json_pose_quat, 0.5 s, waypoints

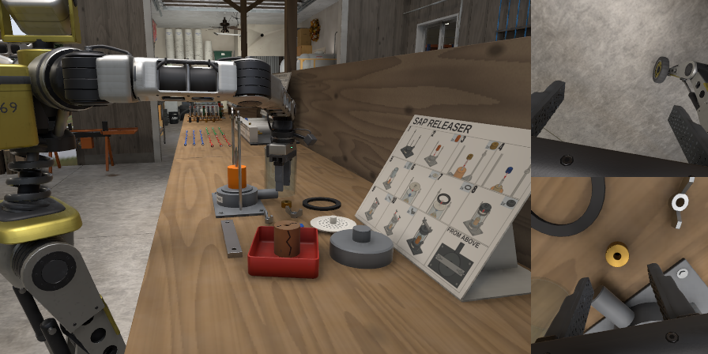R 543 -252 67, 0 0 -100, -90 -44 0, 58. L 160 553 251, 0 0 -100, 0 -100 0, 110. Base. Camera -244 -986 342, 68 70 -23, 71 -70 -1
{"right": {"position": [0.543, -0.252, 0.067], "rotation": [0.001, -0.849, 0.528, 0.001], "gripper": 0.058}, "left": {"position": [0.160, 0.553, 0.251], "rotation": [0.000, -1.000, 0.000, 0.000], "gripper": 0.110}, "base": [0.000, 0.000, 0.000]}

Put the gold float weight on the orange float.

{"right": {"position": [0.548, -0.262, 0.013]}, "left": {"position": [0.160, 0.553, 0.252]}}
